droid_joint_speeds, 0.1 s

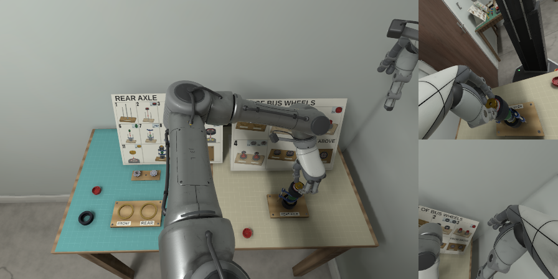R joints 106 35 -57 84 -108 100 -113, 605 47 554, 0 0 -100, 100 0 0, 104, tips 9 -10 133, 25 112 135, 7 113 135, -11 113 131. L joints 76 51 -82 103 122 -65 -78, 534 108 172, 0 -1 -100, 68 73 -1, 16, tips 16 -35 134, 25 -69 136, 7 -66 134, -12 -47 60. Torso joints 830. Base. Camera 80 224 908, 55 25 -80, 40 -92 -1

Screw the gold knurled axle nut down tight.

[0.00, 0.00, 0.00, 0.01, 0.00, 0.00, 0.01, 0.00, 0.000, 0.000, 0.000, 0.000, 0.000, 0.000, 0.000, 0.000, 0.000, 0.000, 0.000, 0.000, 0.00, -0.20, 0.08, -0.21, 0.04, -0.50, -0.56, 0.99, 0.000, 0.000, 0.000, 0.000, 0.000, 0.000, 0.000, 0.000, 0.000, 0.000, 0.000, 0.000, 0.002, 0.000, 0.000, 0.00]
